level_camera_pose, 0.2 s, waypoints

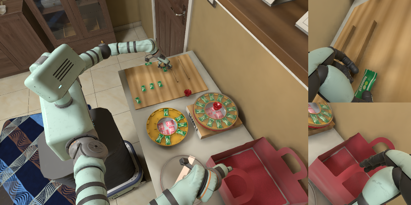R 177 697 140, 0 100 0, 90 0 43, 81, tips 13 -10 103, 18 89 104, 3 90 105. L 26 933 886, 2 100 -1, -97 3 26, 23, tips 14 -15 91, 13 -64 92, 5 -37 62. Base. Camera 955, -4 84 55, 100 5 0
R544674285500600500590500543081t500500500i500500500m500500500 L507733471502600499403503526023t500500500i500500500m500500500 B500500500

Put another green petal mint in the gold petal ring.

L507737471502600499403503526020t500497500i500503500
